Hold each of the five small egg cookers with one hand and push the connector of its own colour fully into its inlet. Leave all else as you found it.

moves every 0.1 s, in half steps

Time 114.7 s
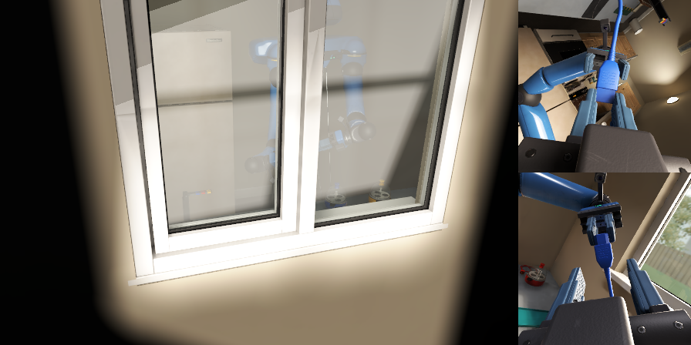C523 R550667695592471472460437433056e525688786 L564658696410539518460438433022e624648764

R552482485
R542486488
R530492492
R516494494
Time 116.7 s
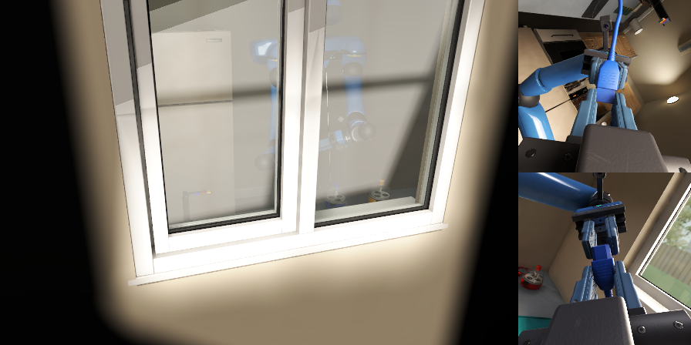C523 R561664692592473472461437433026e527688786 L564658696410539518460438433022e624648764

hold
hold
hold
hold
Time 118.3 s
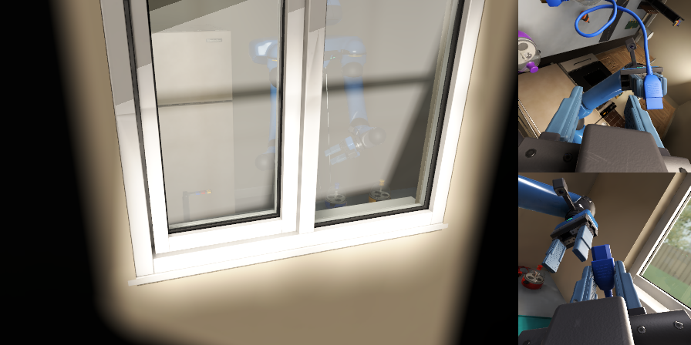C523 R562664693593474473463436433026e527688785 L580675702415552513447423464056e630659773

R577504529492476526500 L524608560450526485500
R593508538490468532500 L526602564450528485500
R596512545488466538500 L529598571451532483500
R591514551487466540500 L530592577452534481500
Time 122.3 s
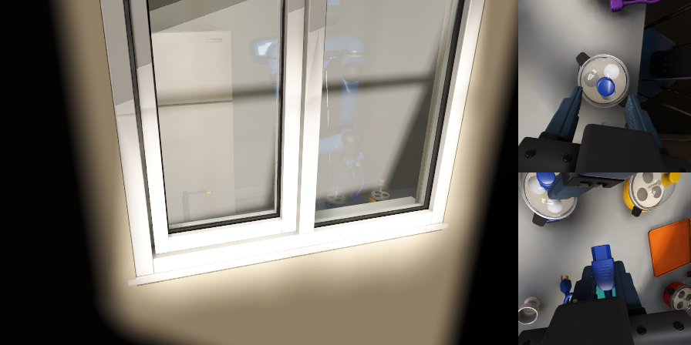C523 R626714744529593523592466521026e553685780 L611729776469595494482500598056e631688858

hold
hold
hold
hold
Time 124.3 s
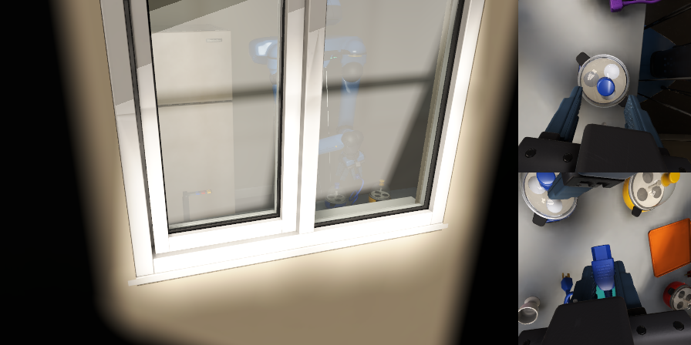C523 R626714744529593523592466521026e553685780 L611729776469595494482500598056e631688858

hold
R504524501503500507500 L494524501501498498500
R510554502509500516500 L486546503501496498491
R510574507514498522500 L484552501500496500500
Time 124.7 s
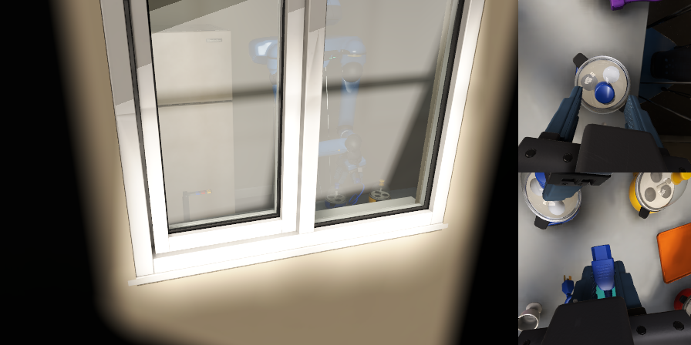C523 R627722744521594528594473520026e555684779 L609735777470595494481500598056e631688859

R506586512513498526500 L487546498
R500590517514498529500 L491534499
R492586521513498531500 L493520500
R487572525512498528500
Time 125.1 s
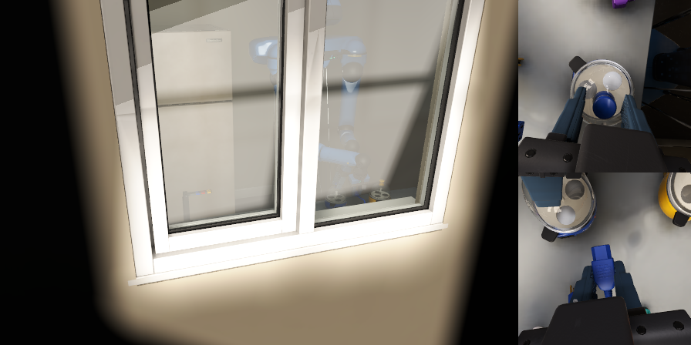C523 R627742748499592539598493520026e563680775 L607742776470595494480500598047e632688859

R483556525508498523500 L499502502
R490530515504498512500
hold
R500498500500500500500 L500498500
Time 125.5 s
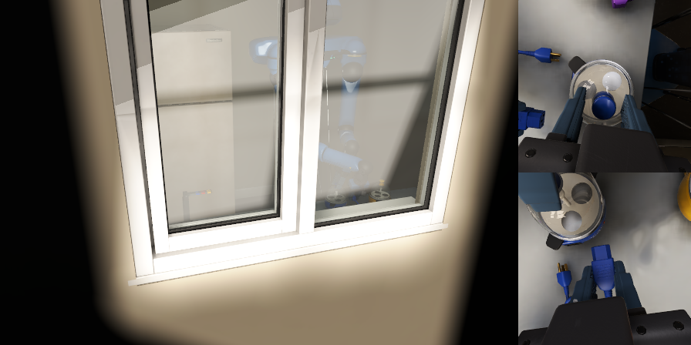C523 R625747751491591541598500521026e567677773 L607742776470595494480500598047e632688859

L500498500500500500460
L500500500500500500460
L500500500500500500460
hold
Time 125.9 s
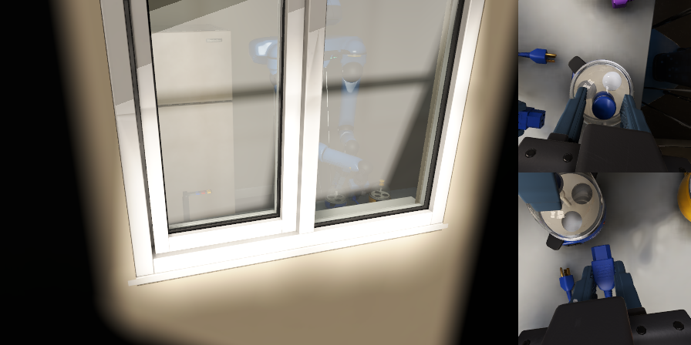C523 R625747751491591542598500521026e567677773 L607742776470595494480500598037e632688859

L500498500500500500460
L500498500500500500469
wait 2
L500500500
L500504500
L500508500
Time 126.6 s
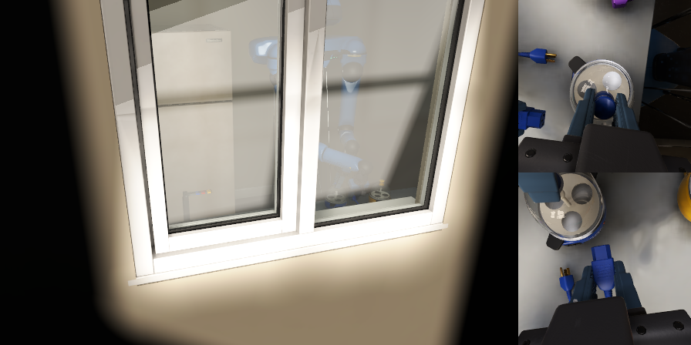C523 R625747751491591541598500521026e567677773 L607742776470595494480500598026e632688859

L500510500
hold
hold
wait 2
R501500496
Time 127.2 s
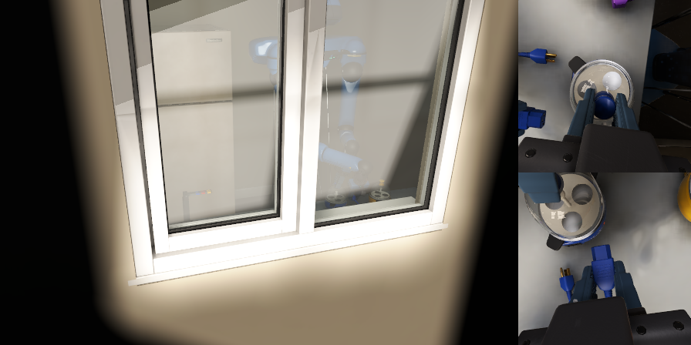C523 R625747751491591541598500521026e567677773 L607742776470595494480500598026e632688859

hold
hold
hold
R486532495 L500516500
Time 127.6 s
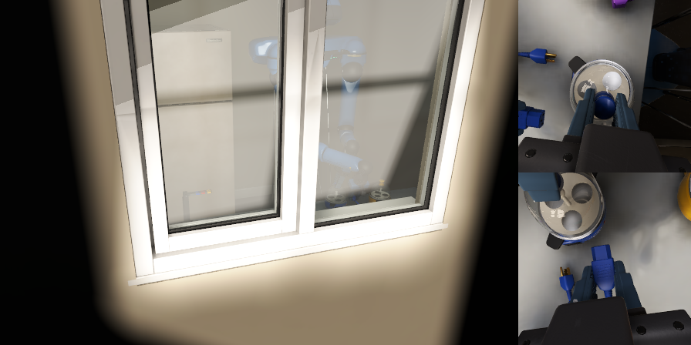C523 R625747751491591541598500521026e567677773 L607742776470595494480500598026e632688859

R469564493502498501500 L500524500
R455574491 L500530500
R451570490 L500536500
R455558495 L500538500
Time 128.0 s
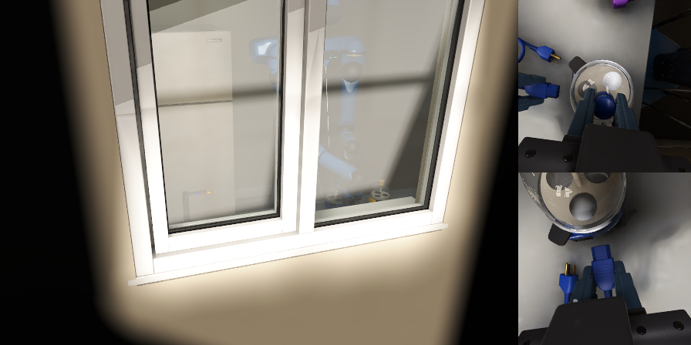C523 R616762750491590542598500521026e565677771 L607742776470595493480500598026e632687859

R466540496
R478522500
R489510505
R496504502
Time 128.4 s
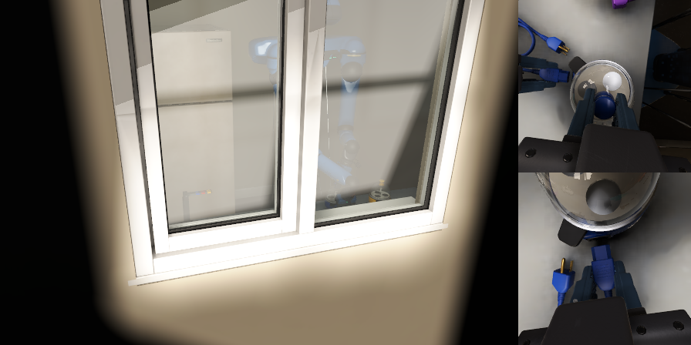C523 R610768750491590542598500522026e562679772 L607742776470595493480500598026e632688859

hold
hold
hold
R502500497
R502500501
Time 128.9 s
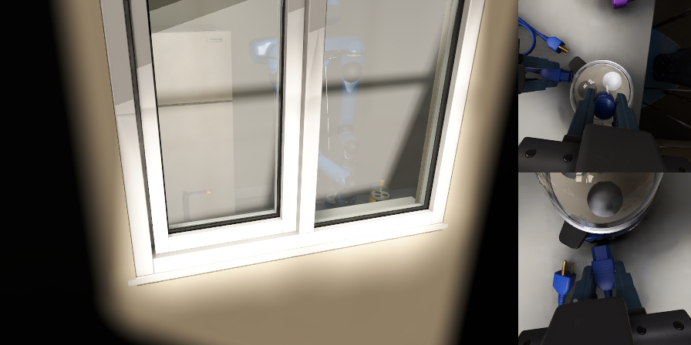C523 R610768751491590542598500522026e562680773 L607742776470595493480500598026e632688859

R502500508
R500500514
R500502514
R499502519504500501500 L501538498
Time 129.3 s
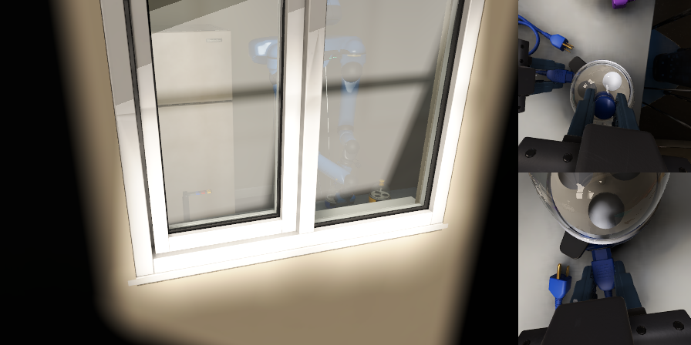C523 R609768754490591540598501522026e560681776 L607742776470595494480500598026e632688859

R499500519507500500500 L501538496497500498500
R497502522 L500538493495500497500
R497502522507500500500 L500538493494500498500
R502502497500500500500 L502500497500500500500
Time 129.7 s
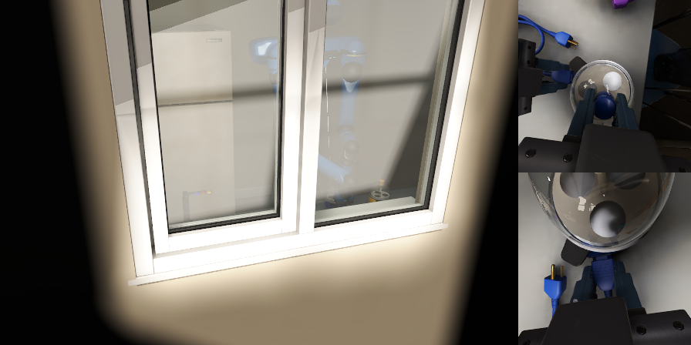C523 R609768756490591541597500522026e558682777 L607742776470595493480501598026e632688860

R502502494
L499502497
hold
hold
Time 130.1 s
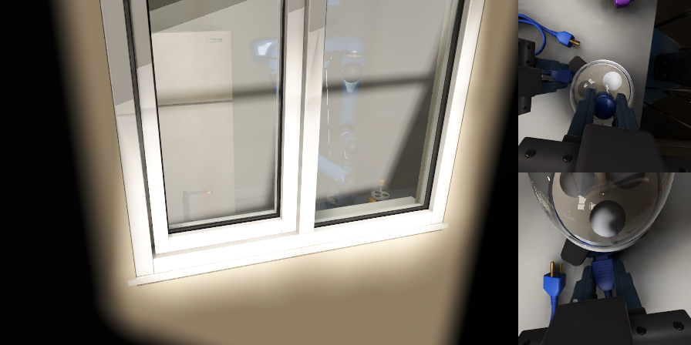C523 R609768755490591541598501522026e559682777 L608742776470595493480501598026e632688859

hold
L499504502
R499502502503500499500 L500518500
L500532500499502502500
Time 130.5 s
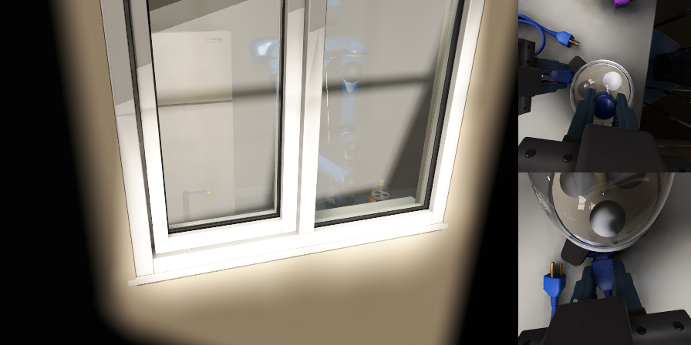C523 R609768755490591541598500522026e559682777 L608742776470595493480501598026e632688859

R499500504503500499500 L499534502
L500534500
R498502510506500502500 L499534497497500501500
R497502515507500500500 L499534497496500499500
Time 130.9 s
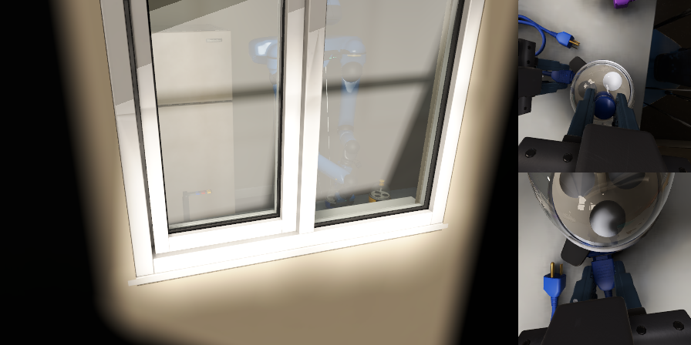C523 R609768755490591541598500522026e559682777 L608742776470595493480501598026e632688859

R495502521507500500500 L501534496493500500500
R493502527
R494502530 L499534494
R495502525
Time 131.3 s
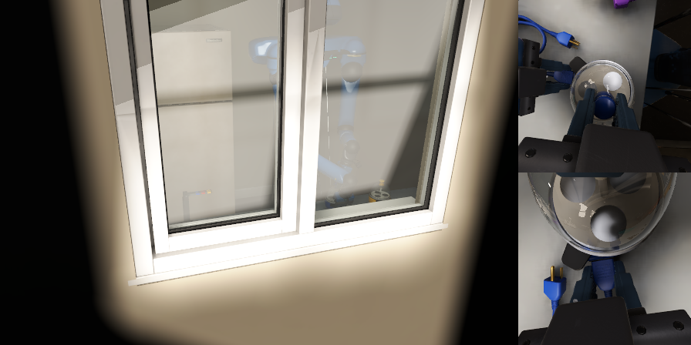C523 R609768756491591541598500521026e558683778 L608742776470595493480501598026e632688859

R495502525506500502500
R495500525504500501500
hold
hold
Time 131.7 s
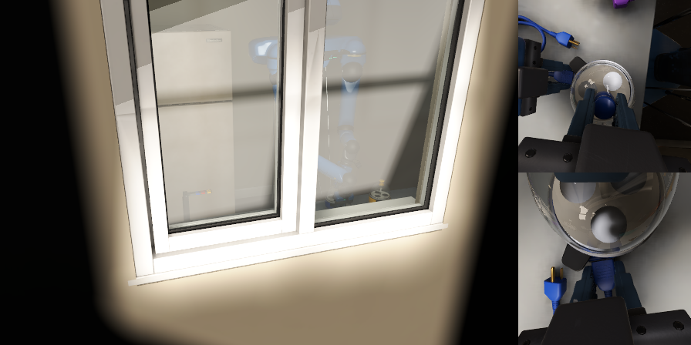C523 R609768756492592539598500521026e556683779 L608742776470595493481501598026e632688860

hold
R496500524
R497500522 L499532494
R498500513504500501500 L499520497497500501500
R498500506500500500517 L499508502502500501521
R501500503 L499506502
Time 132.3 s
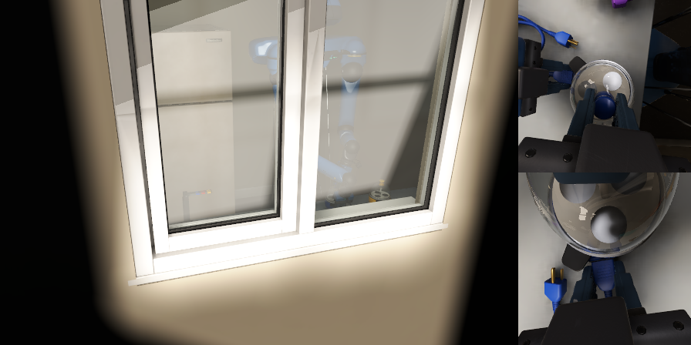C523 R609768757492592538598500521028e556684780 L608742776470595494481500598026e632688859

hold
L499506502
hold
hold
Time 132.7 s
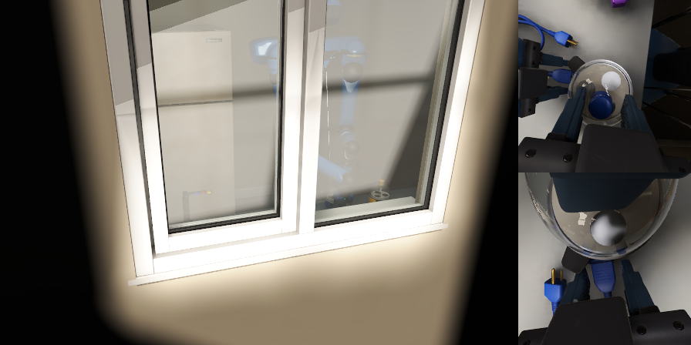C523 R609768757492592539598500521043e556684780 L608743776469595494481500598047e632688860

R501496496500500500513 L501498498502500501509
R504472483 L507468500
R508444467 L513436499
R511420452 L501412496497500501500
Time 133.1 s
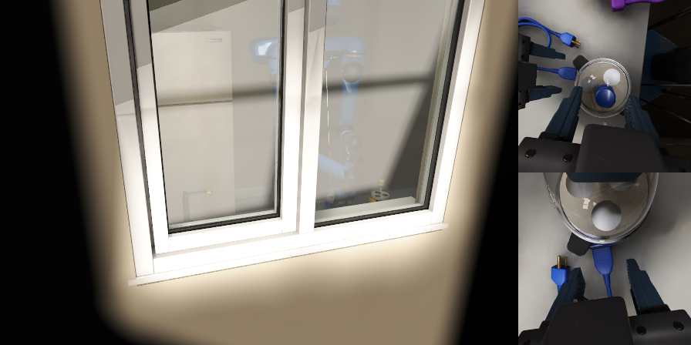C523 R610759752492592539598500521056e556683779 L609733776469595494481500598056e631688859

R512410438500504500500 L481400489494500501500
R505416423500514500500 L457402482491500503500
R497428410500526500500 L434408479489500505500
R486442400497538501500 L423410485488500506500
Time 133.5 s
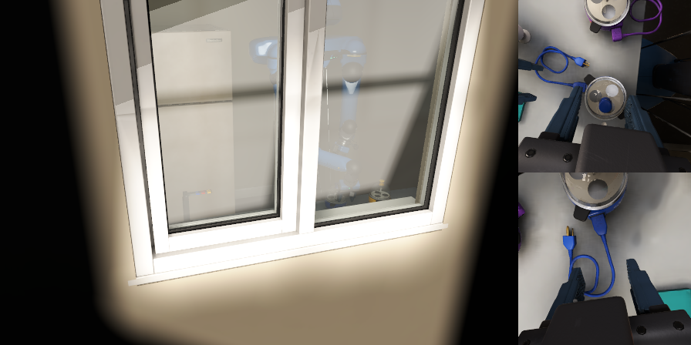C523 R611741734498592539600499506056e558680771 L599711772467593486480507598056e633689853

R476454394497546501500 L421412494489500509500
R468458395498550499500 L432424504490500510500
R463458396498550499500 L445442508493502510500
R455458400499548502500 L468468507
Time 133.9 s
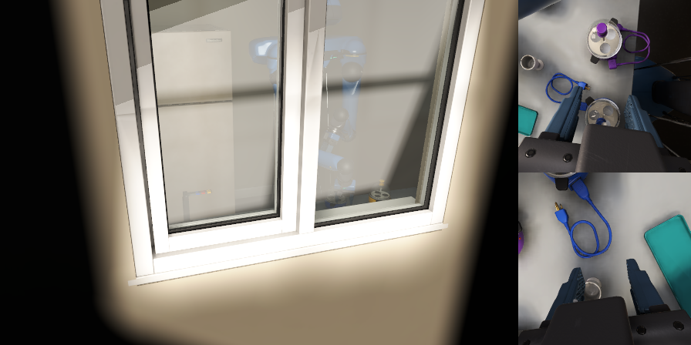C523 R604732710513593536595499469056e556676759 L585697773461590480480513597056e632689846

R450456404499546502500
R444456405500546500500
R439456409500544500500 L500500500
R431456413498544499500
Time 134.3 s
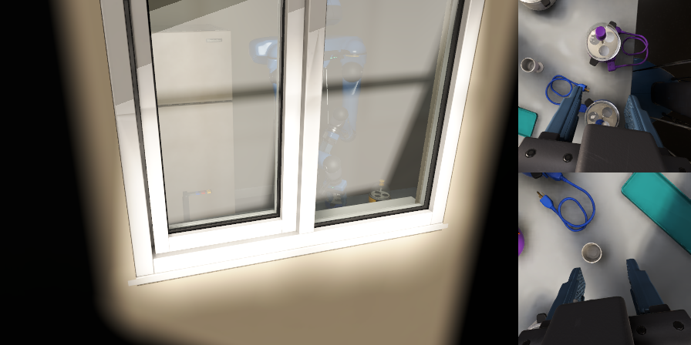C523 R591722689524593529579499438056e551671748 L585696773461590481480512597056e632689845

R428456418498544499500
R422454424501544498500
R419454427501542498500
R414456431501542498500
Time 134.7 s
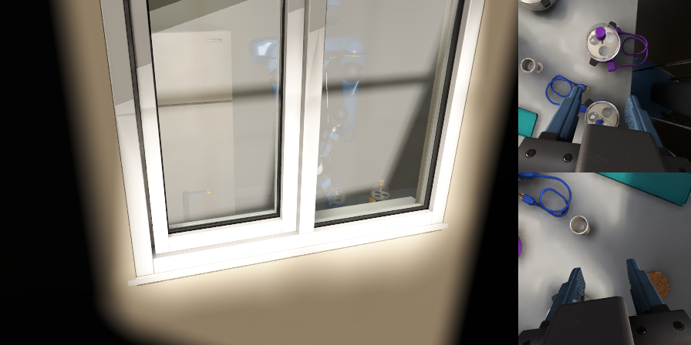C523 R574712672534592520554499416056e542666740 L585696773461590481480512597056e632689845

R414456438501540498500
R423460449501534498500
R437468464500526500500
R464484482500514500500
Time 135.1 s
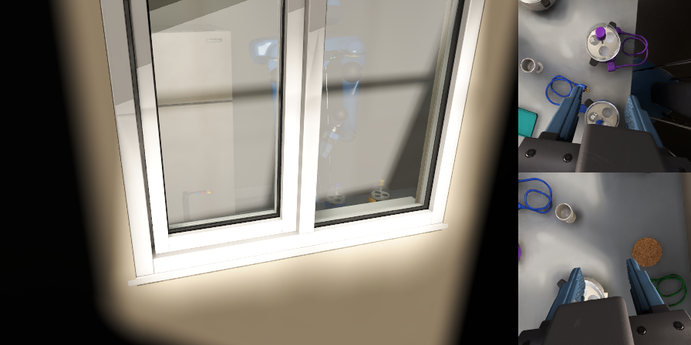C523 R558704662539591512532499405056e533661734 L585696773461590481480512597056e632689845

R489494495
hold
hold
hold
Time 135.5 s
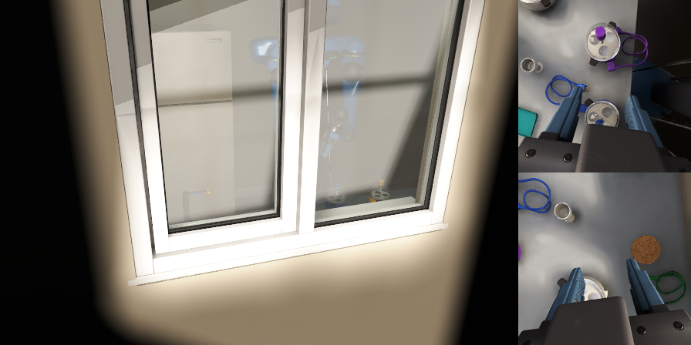C523 R558704662539591512532499405056e533661734 L585696773461590481480512597056e632689845

R500500500
R497500501
L498500499
hold
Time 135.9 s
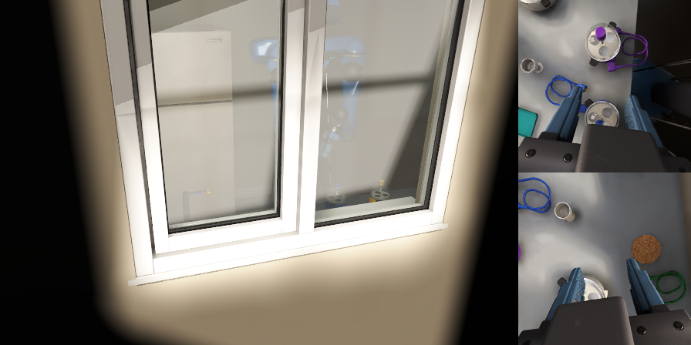C523 R557704662539591512532499405056e532661734 L585696773461590481480512597056e632689845

hold
hold
R500500500500502500500 B500498501
B499494503
R497500501500500500500 B498488505
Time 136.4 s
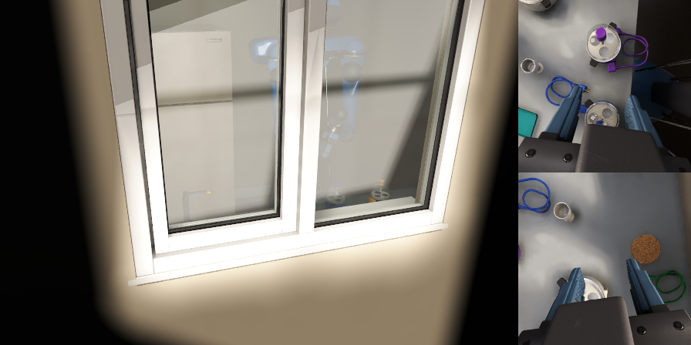C523 R557704661538592512532499405056e532661733 L584696773461590480480512597056e631689845

B497481508
B496474511
B495468513
B495463515
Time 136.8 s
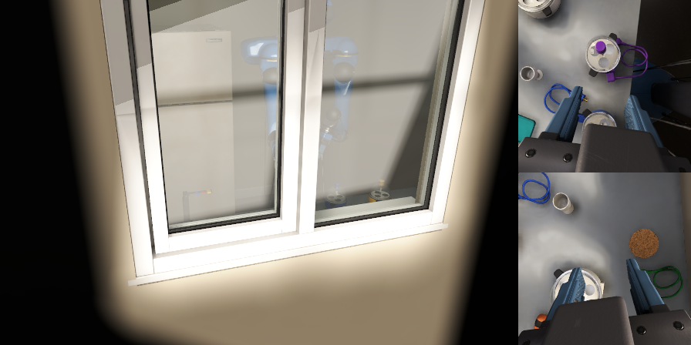C523 R551704658538592513536499407056e524661730 L574696770462590479476512596056e620689844

R498500499 B495460517
B494456519
L500500500 B493453521
B493450522
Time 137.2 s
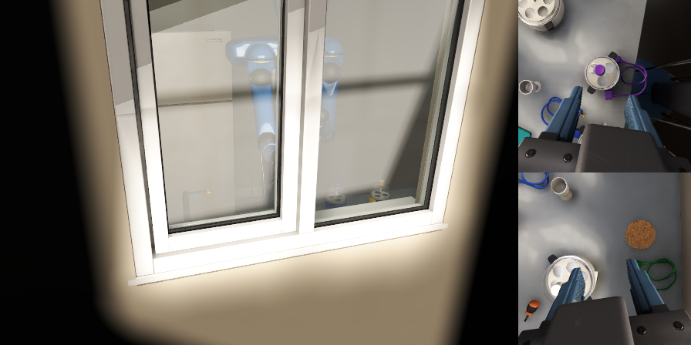C523 R543704651537592516541499409056e512661722 L559696765463590477470512595056e601689842

B493449522
B493448522
B493449522
B493450521
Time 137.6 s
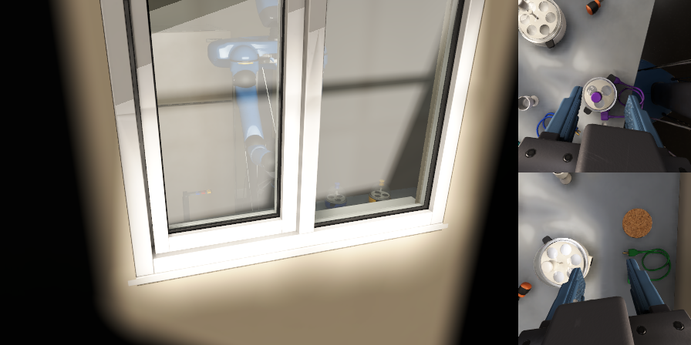C523 R533704644536591518547499412056e498661712 L541696758465590474464512592056e578689838

B493452520
B494455519
B495460518
B495464516
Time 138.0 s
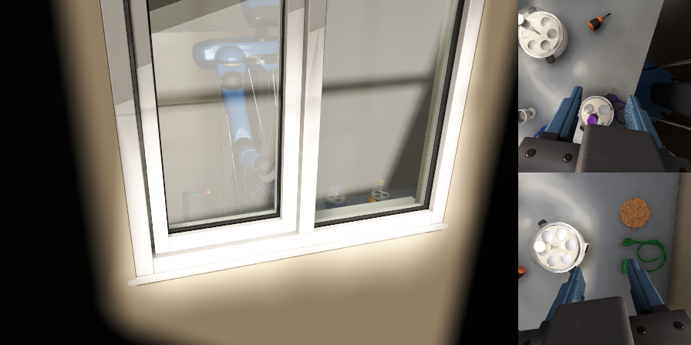C523 R526704637535591520552499415056e486661702 L527696751466590472459512590056e559689833

B495469514
B496474511
B497480508
B498487506
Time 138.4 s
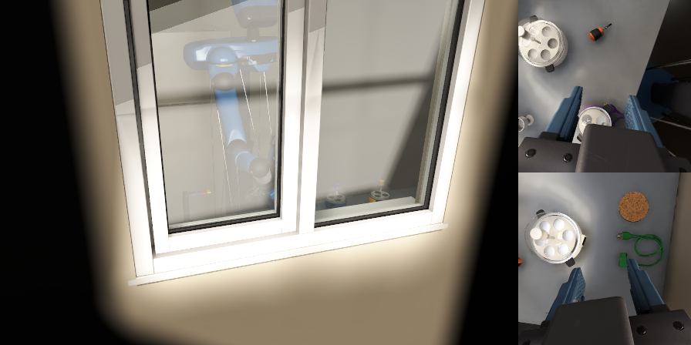C523 R521704633534591521555499416056e480661696 L519696747467590471456512589056e548689829

B499494503
hold
hold
hold
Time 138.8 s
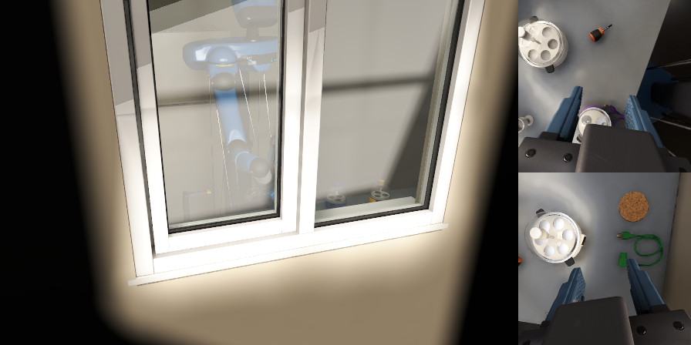C523 R522704633534592521555499417056e479661696 L519696747467590471456512589056e546689829

hold
hold
hold
hold
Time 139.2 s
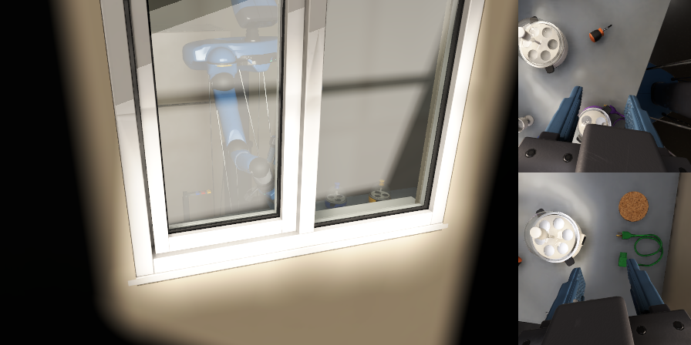C523 R521704632534591521555499417056e479661696 L519696747467590471456512589056e546689829

hold
hold
R502502501 L502502501
R500510500e500510500 L500510500e500510500
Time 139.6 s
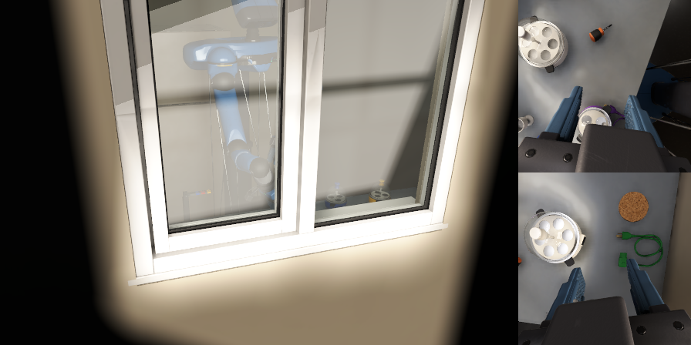C523 R522704633534592521555499417056e479661696 L519697747467590471456512589056e546689829

R497520501e500524500 L498522499e500524500
R498530499e500534500 L498532499e499534497
R500540500e500538500 L500538500e500538500
R502548501e500542500 L502548501e501540506
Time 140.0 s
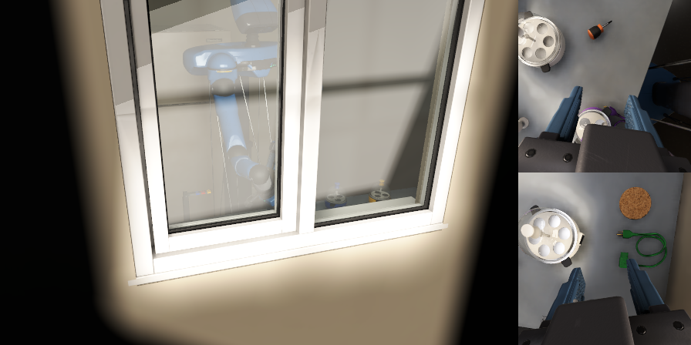C523 R522712633534591522555499417056e479668696 L519705747467590471456512589056e546696829

R502550501e500542500 L502550501e500540507
R500542500e500540500 L499542502e501540503
R500538500e500540500 L499538502e500540500
R498538499e500540500 L500540500e500540500
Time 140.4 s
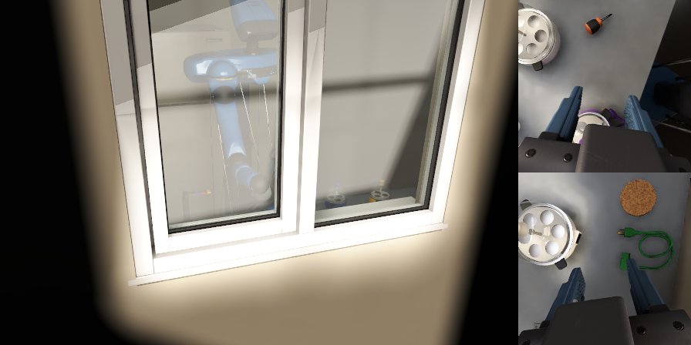C523 R522722633534591521555499417056e479677696 L519715747467590471456512589056e546705830

R500542500e500540500 L500542500e500540500
R500538500e500540500 L500538500e499540497
R500538500e500540500 L500538500e499540497
R500540500e500540500 L500540500e500540500
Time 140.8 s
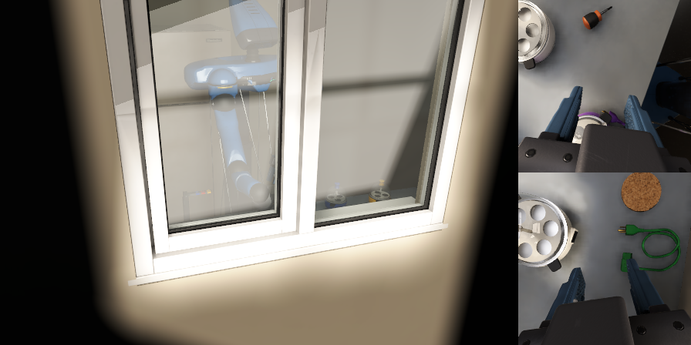C523 R522731632534591521555499417056e479686696 L519724747467590471456512589056e546714830

R500538500e500540500 L500538500e500540500
R499540502e500540500 L500538500e500540500
R500538500e500540500 L500536500e501540498
R500540500e500540500 L499540502e500540500
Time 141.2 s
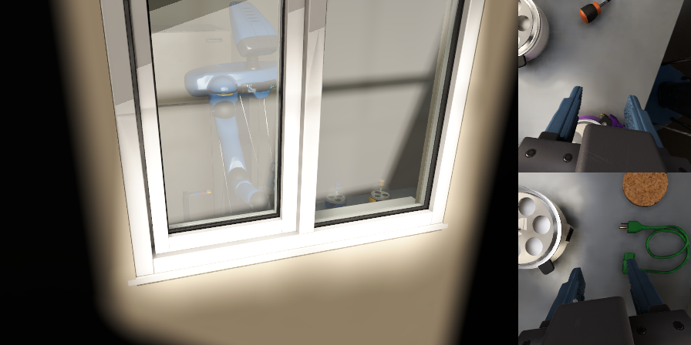C523 R522740632534591521555499417056e479695696 L519732747467590471456512589056e546723830

R500538500e500540500 L500540500e500540500
R500536500e500540500 L500538500e500540500
R500538500e500540500 L500538500e500540500
R500540500e500540500 L500540500e500540500
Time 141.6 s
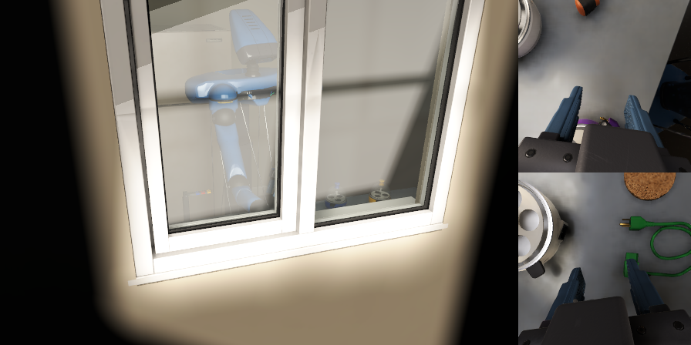C523 R522749632534591521555499417056e479704696 L519741747467590471456512589056e546732830

R499540502e500540500 L500540500e500540500
R500534500e500540500 L499536502e499540497
R500526500e501540498 L499526502e498542492
R500516500e501526498 L500516500e498528492
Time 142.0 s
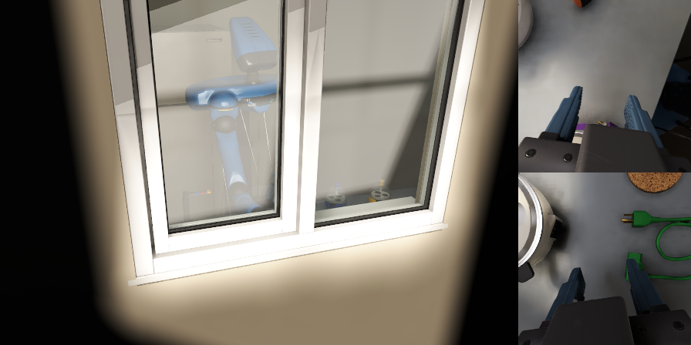C523 R522756632534592521555499417056e479712696 L519748747467590471456512589056e546741829

hold
hold
hold
hold
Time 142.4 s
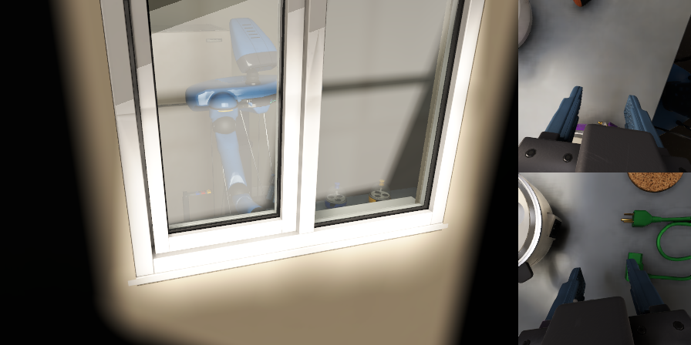C523 R522756632534591521555499417056e479713696 L519749747467590471456512589056e546742829

hold
R491500474501514498500
R479498449501528498500
R472496439501532498500
